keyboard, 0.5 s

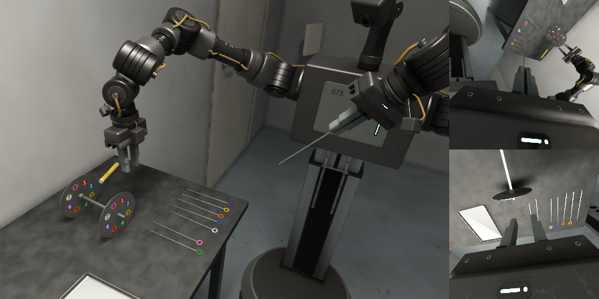R -213 493 727, 5 100 -4, 42 1 91, 29. L 262 277 604, -51 79 34, -85 -53 -4, 3. Camera 1576, 4 50 86, 100 -9 0

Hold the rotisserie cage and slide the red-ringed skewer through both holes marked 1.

R> a80 f71 w14 k2 e2 j4 L> x2
